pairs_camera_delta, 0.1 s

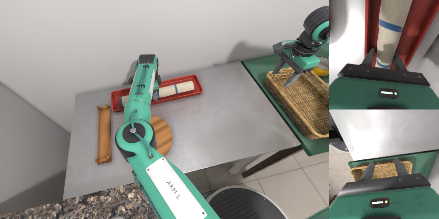R 458 -126 615, 7 54 84, -24 -80 54, 60. L -56 -81 838, 7 55 83, -23 -80 55, 55. Camera 1477, -7 -55 -84

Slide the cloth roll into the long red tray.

R: position x=+0 y=+0 z=+0 | L: position x=-1 y=-5 z=-9 rotation rx=+0.0 ry=+0.3 rz=+0.4
